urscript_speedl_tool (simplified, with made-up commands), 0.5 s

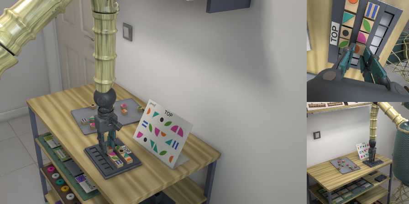R -160 771 1033, 1 100 1, -83 1 -56, 25. Base. Camera 825, 2 47 88, 100 -4 0

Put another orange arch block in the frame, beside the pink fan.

speedl(in_tool([0.001, -0.001, 0.025, 0.00, 0.00, 0.00]), a=5)
rq_move(221)
set_base([0.000, 0.000, 0.000])
